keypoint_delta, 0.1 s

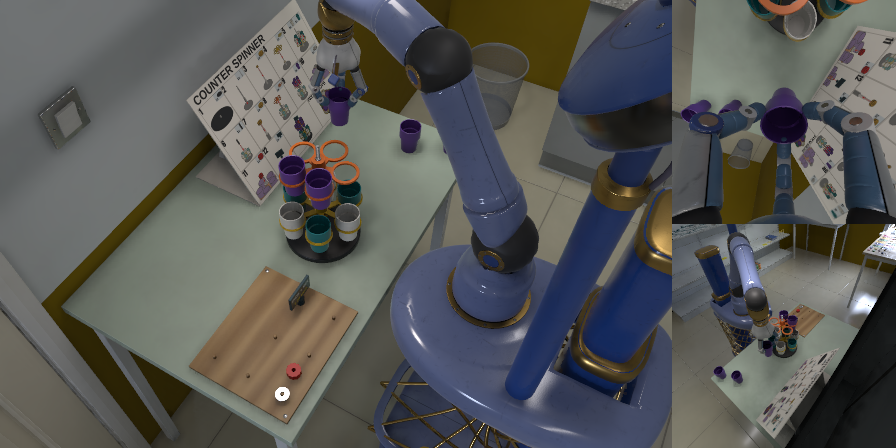R -15 902 1037, 0 100 1, -82 -1 58, 46, tips 0 -31 146, 27 15 146, -27 16 146. Base. Camera 1156, -2 79 61, 100 2 0

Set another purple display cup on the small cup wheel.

R474464465490500509510501487t500508497i489494497m510494496 B500500500
